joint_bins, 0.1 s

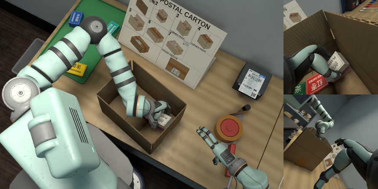R joints 13 75 -12 108 -56 71 86, 387 -254 206, 3 58 -81, 17 80 58, 81, tips 13 -31 88, 18 110 90, 4 111 91. L joints 94 28 -100 116 61 -78 158, 387 -63 93, -10 -35 -93, -99 -4 12, 50, tips 13 -4 104, 18 -66 105, 3 -66 105. Torso joints 267. Base. Camera 80 -228 1245, 26 24 -94, 70 -72 1

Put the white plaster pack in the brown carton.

128 128 128 128 128 128 128 255 128 128 128 128 128 128 128 128 128 141 134 133 133 142 129 126 198 128 131 128 128 123 128 128 123 128 128 128 128 128
